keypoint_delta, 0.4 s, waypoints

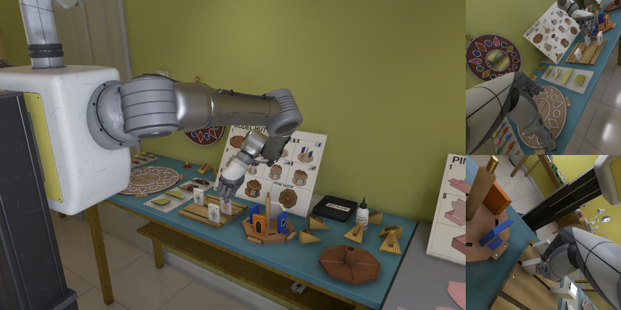R -34 573 1143, -26 95 19, -59 0 -81, 0, tips 17 41 134, 18 61 135, 7 47 76, -11 43 68. L -511 428 1329, 0 100 0, -91 0 -42, 104, tips 9 10 133, 25 -112 135, 6 -113 135, -11 -113 131. Base. Camera 650, -1 33 94, 100 3 0

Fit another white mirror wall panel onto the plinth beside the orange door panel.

R499492500t504536481i507466480m500500496r500501495 L500500500t500500500m500500500
